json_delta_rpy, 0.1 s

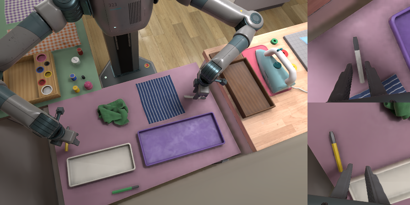R 574 -424 89, 7 3 -100, 56 83 7, 30. L 528 262 46, 0 0 -100, 91 -41 0, 30. Base. Camera 830 -167 1019, -32 18 -93, 35 94 6

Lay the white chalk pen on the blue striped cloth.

{"right": {"position": {"x": -9.3, "y": -9.7, "z": -9.5}, "rotation": {"roll": -0.6, "pitch": 0.6, "yaw": 3.9}}}
